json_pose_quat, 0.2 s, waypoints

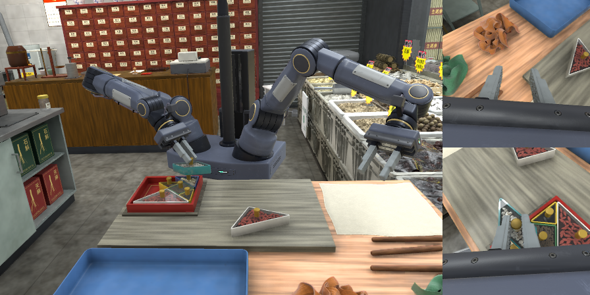R 411 58 143, 19 72 -66, 97 -26 0, 15. L 485 590 199, 72 -36 -59, -44 -90 0, 40. Camera 1281 583 538, -85 -40 -34, -41 91 -5
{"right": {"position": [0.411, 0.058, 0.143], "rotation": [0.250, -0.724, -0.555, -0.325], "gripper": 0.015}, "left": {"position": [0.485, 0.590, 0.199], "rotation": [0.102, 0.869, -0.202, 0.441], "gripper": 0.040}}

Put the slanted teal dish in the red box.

{"right": {"position": [0.414, 0.007, 0.142], "rotation": [0.240, -0.741, -0.532, -0.332], "gripper": 0.000}, "left": {"rotation": [0.101, 0.869, -0.202, 0.441]}}
